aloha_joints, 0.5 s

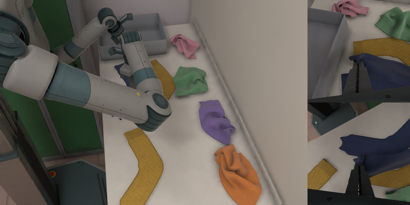R joints 54 11 -84 105 55 -97 133, 444 48 121, 0 0 -100, 68 73 0, 3. L joints 0 5 4 125 0 -98 11, 516 314 120, 45 11 -89, 24 -97 0, 3. Torso joints 936. Base. Camera 258 -855 1029, 20 65 -73, 95 -30 -1
[-0.002, 0.084, 0.071, 2.178, -0.004, -1.704, 0.192, 0.03, 0.934, 0.190, -1.473, 1.831, 0.958, -1.691, 2.325, 0.02, 0.936, 0.000, 0.000, 0.000]

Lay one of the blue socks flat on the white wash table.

[-0.044, 0.099, 0.107, 2.113, 0.053, -1.752, 0.176, 0.02, 0.855, 0.169, -1.547, 1.823, 0.865, -1.644, 2.371, 0.01, 0.937, 0.000, 0.000, 0.000]
